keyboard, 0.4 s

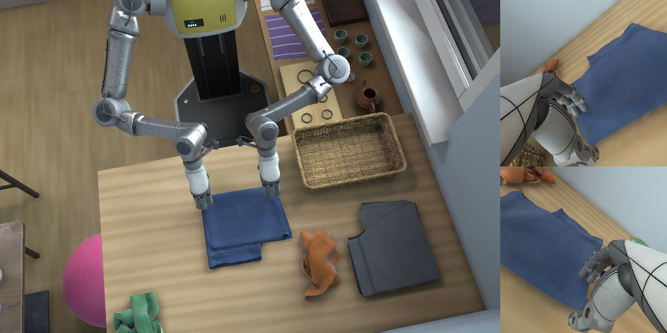R -210 1469 501, 0 100 -1, 19 -1 -98, 57, tips 13 14 134, 25 87 136, 6 87 135, -11 88 131. L 3 1469 536, 0 100 -1, -18 1 98, 57, tips 13 -14 134, 25 -87 135, 7 -88 135, -11 -88 131. Base. Camera 1534, -3 92 38, 100 4 0

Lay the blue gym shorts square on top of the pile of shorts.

R> f18 x1 L> f17 s1 x1
